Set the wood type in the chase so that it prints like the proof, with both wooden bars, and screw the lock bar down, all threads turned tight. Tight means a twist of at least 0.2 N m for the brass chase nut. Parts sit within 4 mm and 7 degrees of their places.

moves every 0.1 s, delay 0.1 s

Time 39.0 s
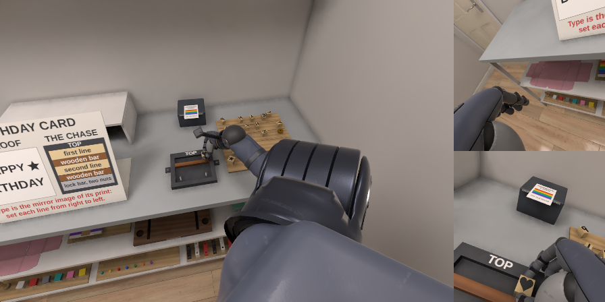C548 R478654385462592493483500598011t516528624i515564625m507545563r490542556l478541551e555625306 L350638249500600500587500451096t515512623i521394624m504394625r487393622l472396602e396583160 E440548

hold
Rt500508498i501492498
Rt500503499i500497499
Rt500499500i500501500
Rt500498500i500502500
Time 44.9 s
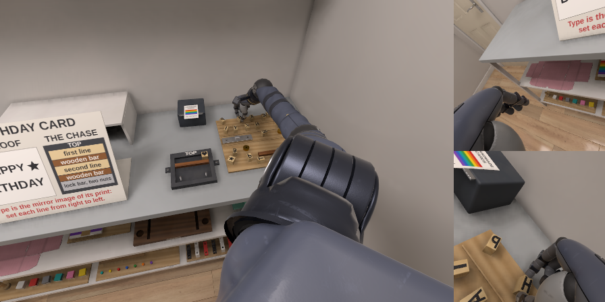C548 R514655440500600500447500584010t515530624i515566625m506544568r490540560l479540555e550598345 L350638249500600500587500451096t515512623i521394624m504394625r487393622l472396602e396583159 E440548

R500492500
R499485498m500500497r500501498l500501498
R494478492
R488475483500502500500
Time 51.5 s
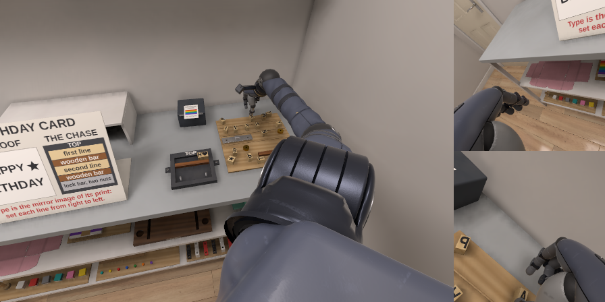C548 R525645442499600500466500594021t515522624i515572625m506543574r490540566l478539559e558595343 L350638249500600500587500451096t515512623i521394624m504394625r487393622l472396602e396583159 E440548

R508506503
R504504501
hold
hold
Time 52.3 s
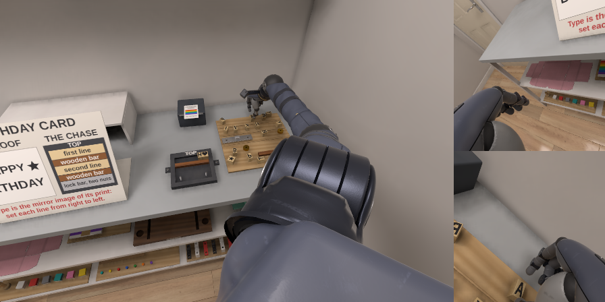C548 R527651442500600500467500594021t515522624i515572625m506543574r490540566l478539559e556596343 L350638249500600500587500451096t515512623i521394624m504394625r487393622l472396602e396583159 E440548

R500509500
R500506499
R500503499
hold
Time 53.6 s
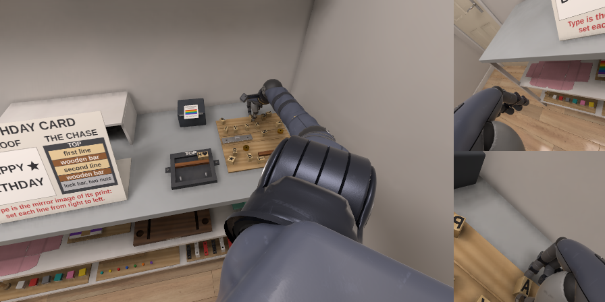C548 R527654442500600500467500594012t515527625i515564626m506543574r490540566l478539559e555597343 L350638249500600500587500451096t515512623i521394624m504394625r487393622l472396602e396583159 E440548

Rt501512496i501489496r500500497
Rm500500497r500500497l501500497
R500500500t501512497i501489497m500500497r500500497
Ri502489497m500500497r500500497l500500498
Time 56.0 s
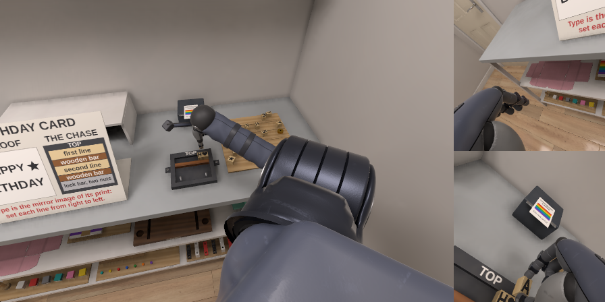C548 R472643386500600500480500598011t515528624i516564625m507545562r490543555l478542551e547616328 L351638249500600500587500451096t515512623i521394624m504394625r487393622l472396602e396583160 E440548

R489509489500500501500
R496509495
R499506498
hold
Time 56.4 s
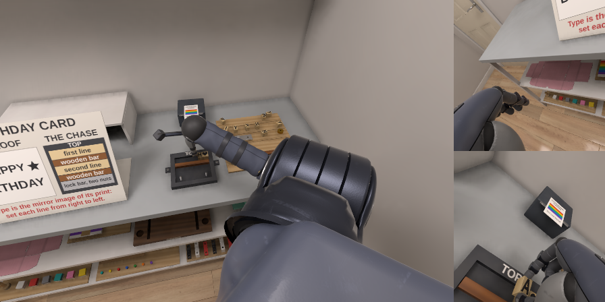C548 R468647383499600500480500598011t515528624i516564625m507545562r490543555l478542551e546618326 L350638249500600500587500451096t515512623i521394624m504394625r487393622l472396602e396583160 E440548

R500501500t502512497i501489497
hold
hold
R501501500
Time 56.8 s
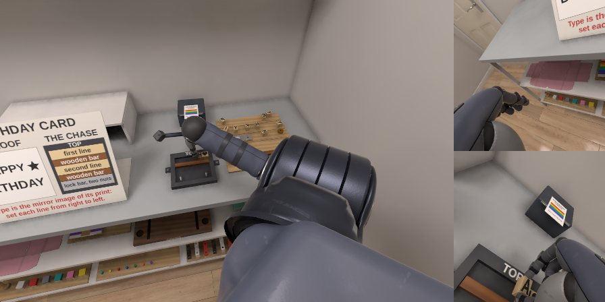C548 R468647383499600500480500598011t516528624i515564625m507545562r490543555l478542551e546618326 L351638249500600500587500451096t515512623i521394624m504394625r487393622l472396602e396583159 E440548

R501503499500501500500
R500506499e501499500
R500509500
R500510501
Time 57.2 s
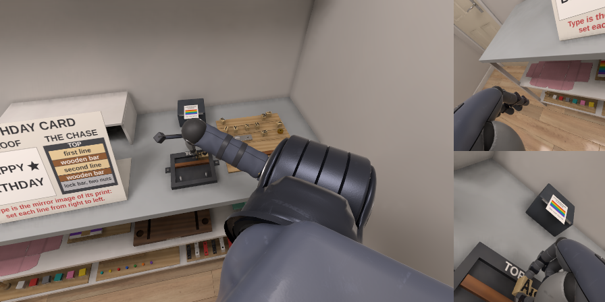C548 R468650383499600500481500598011t516529624i515564625m507545562r490543555l478542551e546618326 L350638249500600500587500451096t515512623i521394624m504394625r487393622l472396602e396583160 E440548

R500510500
R501509500
R501506501
R501503501
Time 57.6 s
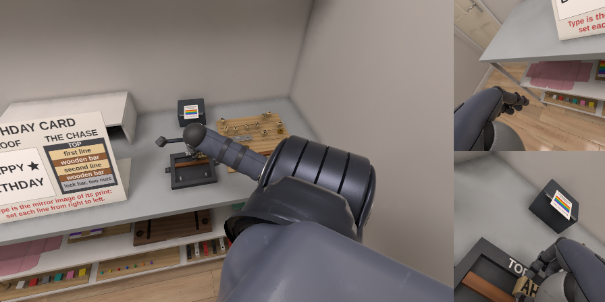C548 R469654383499600500481500598011t516529624i515564625m507545562r490543555l478542551e546619324 L350638249500600500587500451096t515512623i521394624m504394625r487393622l472396602e396583160 E440548

R501502501
hold
hold
Rt500509498i501492498
Rt500503499i500497499
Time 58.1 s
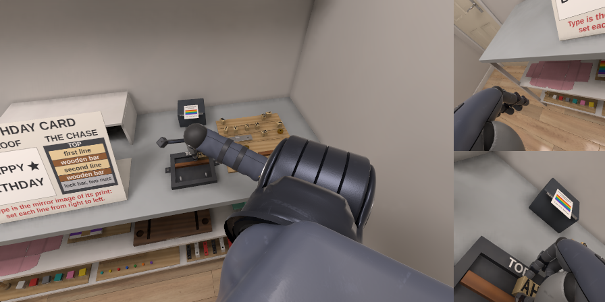C548 R469654383499600500481500598011t516528624i515564625m507545562r490543555l478542551e546619324 L350638249500600500587500451096t515512623i521394624m504394625r487393622l472396602e396583160 E440548

Rt500499500i500501500
Rt500498500i500502500
Rt500497500i500503500
hold
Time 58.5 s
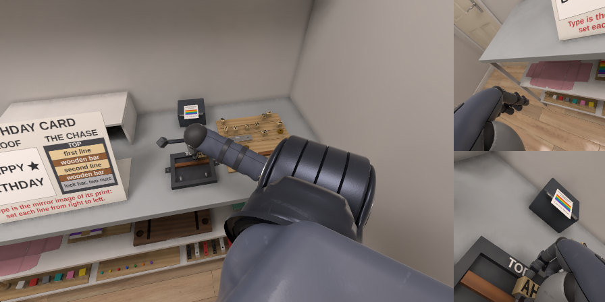C548 R469654383499600500481500598014t515526624i515566625m507545562r490543555l478542551e546619324 L350638249500600500587500451096t515512623i521394624m504394625r487393622l472396602e396583160 E440548

hold
Ri500502500m500499505r500498504l500499504
Rm500498507r500499503l500499503
Rm500498507r500498506l501498505
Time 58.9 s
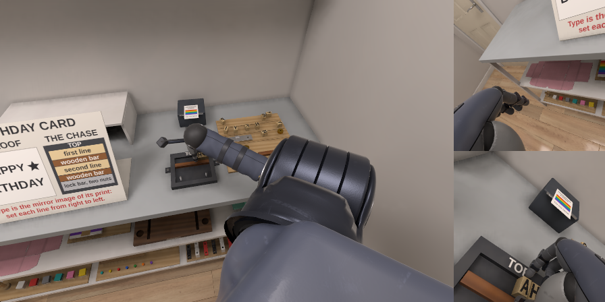C548 R469654383499600500481500598017t515525624i515569625m507544567r490542558l478541553e546619324 L350638249500600500587500451096t515512623i521394624m504394625r487393622l472396602e396583160 E440548

Rl500500503
Rm500499503r500500502l500500503
Rm499500502r500500502l500500502
R500499500t500497500i500502500m499500502r500500502
R500493500m500501502l501500502
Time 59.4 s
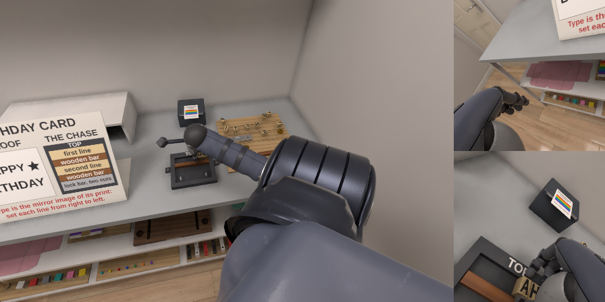C548 R469654383499600500481500598017t515524624i515570625m506542572r490541563l478540558e546619324 L350638249500600500587500451096t515512623i521394624m504394625r487393622l472396602e396583160 E440548

R502486501r500500502
R508479505500498500500m500501502
R516474510500496499500l500499501
R523472519500493500500r500499501
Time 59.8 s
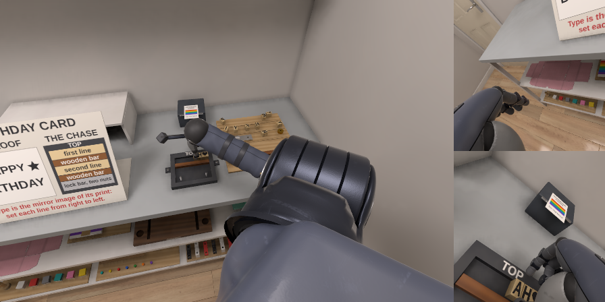C548 R470649384499600500480500598021t515522624i515572625m506543574r490541565l479540559e548617326 L351638249500600500587500451096t515512623i521394624m504394625r487393622l472396602e396583160 E440548

R528474528500491500500
R529478535500490500500
R527484540500489500500
R524491543500489500500
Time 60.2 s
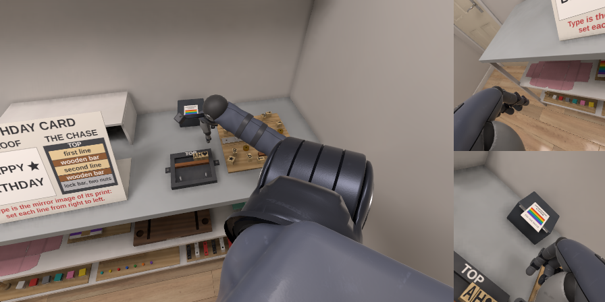C548 R483637398500600500465500594021t515522624i515572625m506543574r490540566l478539560e558606333 L350638249500600500587500451096t515512623i521394624m504394625r487393622l472396602e396583160 E440548

R522496545500489500500
R519502547500489500500
R515508547501489500500
R510515544501490500500
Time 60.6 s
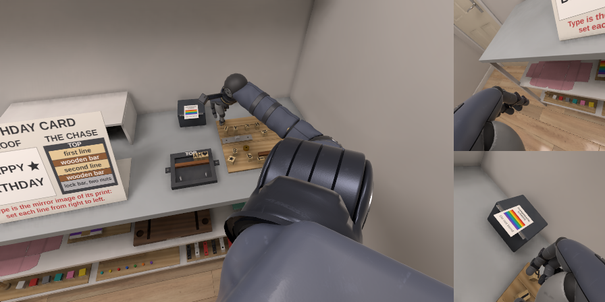C548 R492636419500600499450501586021t515522624i515572625m506543574r490540566l478539560e558598341 L350638249500600500587500451096t515512623i521394624m504394625r487393622l472396602e396583160 E440548

R506520540501492500500
R501519531501494500500
R498516520501496500500
R498514511501497500500
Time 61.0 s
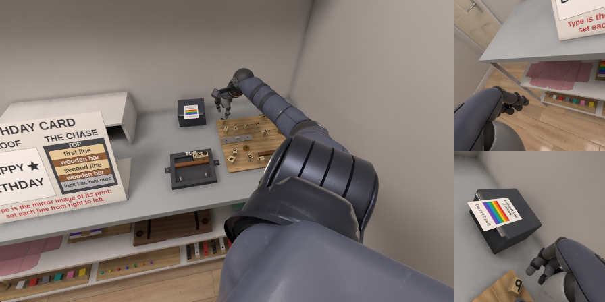C548 R494644435500600500440500580021t515522624i515572625m506543574r490540566l478539560e548595347 L350638249500600500587500451096t515512623i521394624m504394625r487393622l472396602e396583159 E440548

R498511505
R499506501
R499502500500500500500
hold
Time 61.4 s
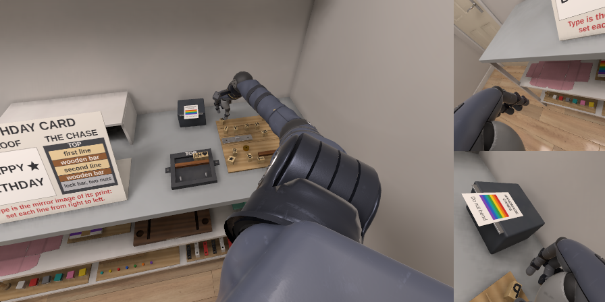C548 R494647437500600500438500579021t515522624i515572625m506543574r490540566l478539560e545596348 L350638249500600500587500451096t515512623i521394624m504394625r487393622l472396602e396583159 E440548

hold
R500506499
R500513499
R500514499
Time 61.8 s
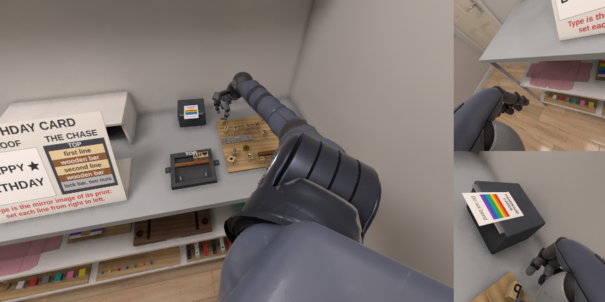C548 R494650437500600500438500579021t515522624i515572625m506543574r490540566l478539560e544597348 L350638249500600500587500451096t515512623i521394624m504394625r487393622l472396602e396583160 E440548

R499511500
R499508500
R500506500
hold
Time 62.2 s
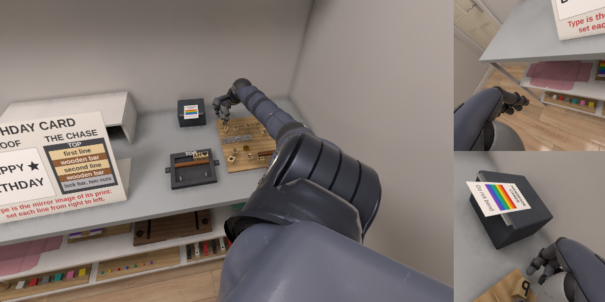C548 R493654437500600500438500579021t515522624i515572625m506543574r490540566l478539560e543598347 L350638249500600500587500451096t515512623i521394624m504394625r487393622l472396602e396583159 E440548

hold
hold
Rt500505500i500495500
hold
Ri500495500
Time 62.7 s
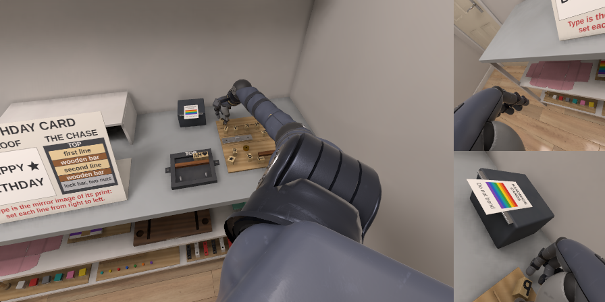C548 R493655437500600500438500579018t515524624i515569626m506543574r490540566l478539560e543598347 L350638249500600500587500451096t515512623i521394624m504394625r487393622l472396602e396583159 E440548

Rt500503500i500495500
Rt500503500i500495500
Rt500504500i500494500
Rt500502500i500496499
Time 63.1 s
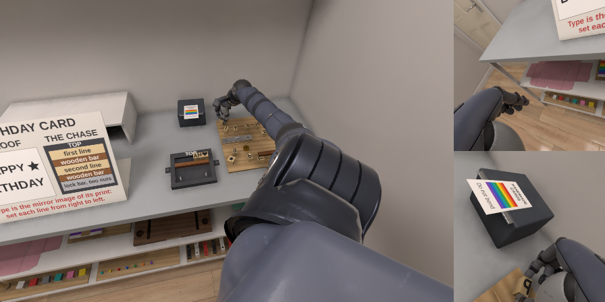C548 R493655437500600500438500579012t515527624i515565626m506544574r490540566l478539560e543598347 L350638249500600500587500451096t515512623i521394624m504394625r487393622l472396602e396583159 E440548

Rt500506498i501493497m500500498r500501498l501501498
Rt501511497i502489496m500500497r500500497
Rt501512497m500500497r500500497l501500497
Rm500500497r500500497l500500497
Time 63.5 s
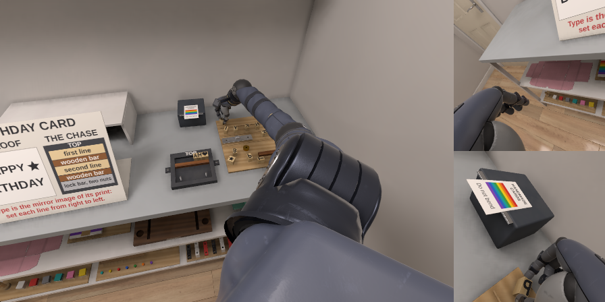C548 R493655437500600500438500579011t515527624i515563625m506544572r490540564l479540558e543598347 L350638249500600500587500451096t515512623i521394624m504394625r487393622l472396602e396583159 E440548

Rm500500497r500500497
Rm500500497r500500497l500500498
Rm500500497r500500497l501501498
hold
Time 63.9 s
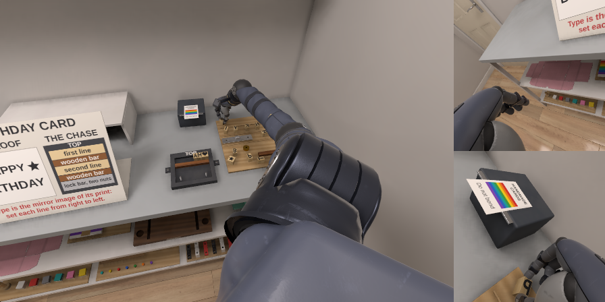C548 R493655437500600500438500579011t515528624i516563625m506544569r490540560l479540555e543598347 L350638249500600500587500451096t515512623i521394624m504394625r487393622l472396602e396583159 E440548

R500496500m500500497r500501498l500501498
R500489499
R503482494m500500497r499501498l500500498
R506477485500502500500
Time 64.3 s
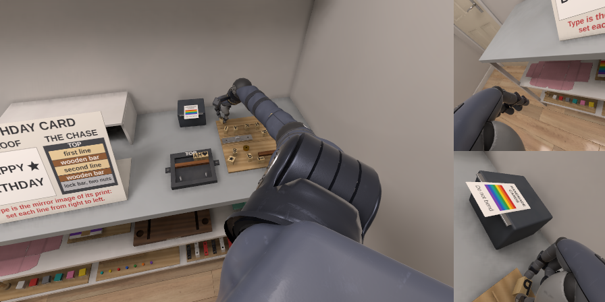C548 R494651436500600500438500579011t515528624i516563625m507544565r490541558l479541553e546597347 L351638249500600500587500451096t515512623i521394624m504394625r487393622l472396602e396583159 E440548

R508478472500505500500
R507483458499507500500m500501498r500502499l500501499
R502488449499509500500
R495491446499511500500
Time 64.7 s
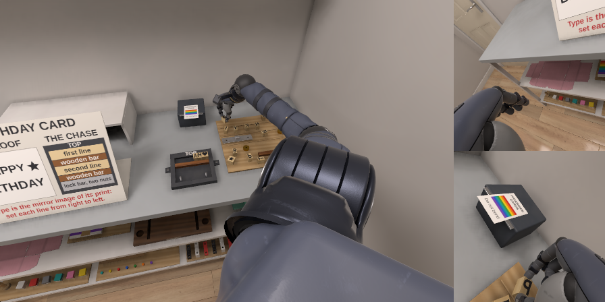C548 R496643422500600500445500584011t515528624i516563625m507545563r490542556l478541551e562599338 L350638249500600500587500451096t515512623i521394624m504394625r487393622l472396602e396583159 E440548

R487494448499512500500
R479497450499512500500
R472501453499511500500
R466503458499511500500
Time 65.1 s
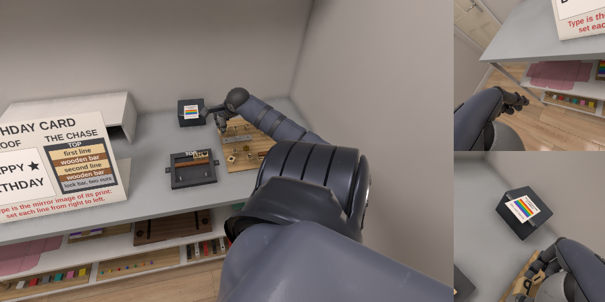C548 R490640399500600500461500592012t515528624i516563625m507545562r490543556l478542551e563607329 L350638249500600500587500451096t515512623i521394624m504394625r487393622l472396602e396583160 E440548

R461505464499511500500
R457508471500510499500
R460509480500508499500
R467508489499506500500
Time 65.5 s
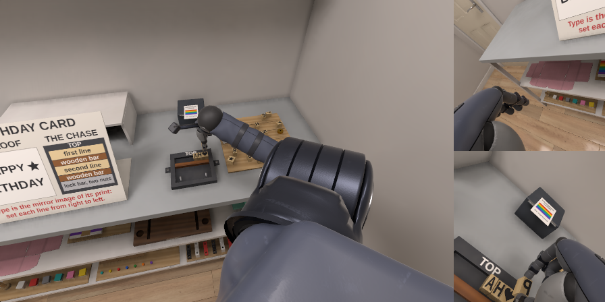C548 R473643384500600501476499597012t515528624i516563625m507545562r490543556l478542551e549615329 L350638249500600500587500451096t515512623i521394624m504394625r487393622l472396602e396583160 E440548

R478508494
R489509498500501500500
R496507499
hold
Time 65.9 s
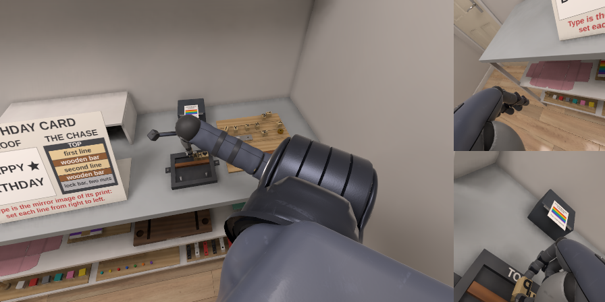C548 R465647382501600500481500598012t515528624i516563625m507545562r490543556l478542551e542618328 L350638249500600500587500451096t515512623i521394624m504394625r487393622l472396602e396583159 E440548

R500500500500500501500
R500500500
hold
R500501500
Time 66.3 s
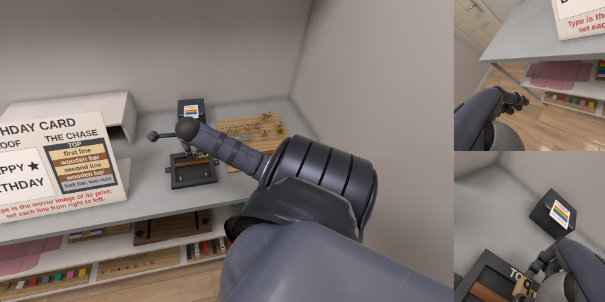C548 R464647382500600500481500598012t515528624i516563625m507545562r490543556l478542551e543618328 L350638249500600500587500451096t515512623i521394624m504394625r487393622l472396602e396583160 E440548

R500502500
R500505500
R500508500
R500510500
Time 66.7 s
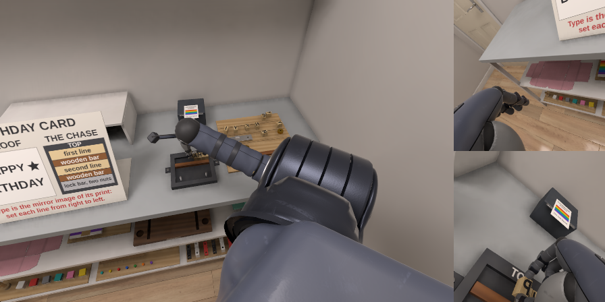C548 R464649382500600500481500598012t515528624i516563625m507545562r490543556l478542551e543618327 L350638249500600500587500451096t515512623i521394624m504394625r487393622l472396602e396583159 E440548

R500511500
R500510500
R501507501
R502504501
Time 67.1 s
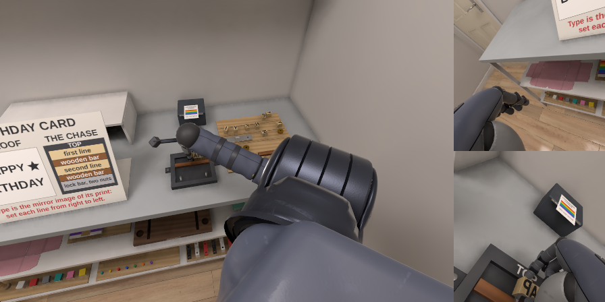C548 R464654382500600500481500598012t515528624i516563625m507545562r490543556l478542551e543619326 L350638249500600500587500451096t515512623i521394624m504394625r487393622l472396602e396583159 E440548

R502502501
R501501501
hold
R500500501t502512497i501491498
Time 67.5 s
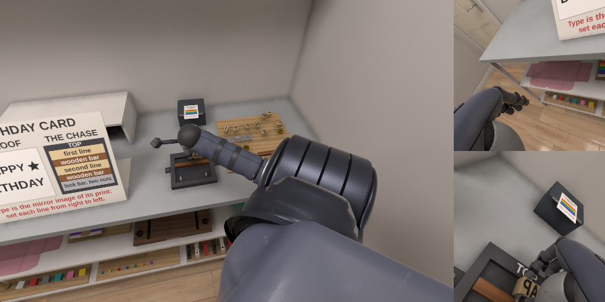C548 R465654383500600500481500598012t515528624i516563625m507545562r490543556l478542551e543619326 L350638249500600500587500451096t515512623i521394624m504394625r487393622l472396602e396583159 E440548

hold
hold
Rt501509498i501493498
Rt500503499i500497499
Rt500499500i500501500
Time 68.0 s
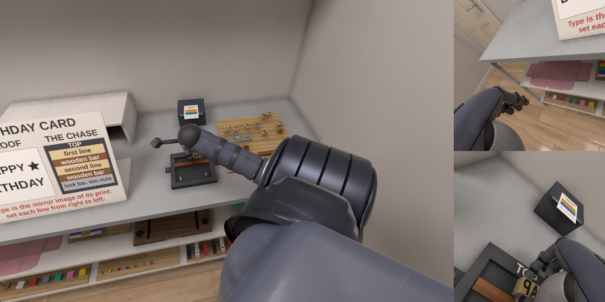C548 R465654383500600500481500598012t516528624i515564625m507545562r490543556l478542551e543619326 L350638249500600500587500451096t515512623i521394624m504394625r487393622l472396602e396583160 E440548

Rt500498500i500502500
Rt500497500i500503500
Ri500503500
hold
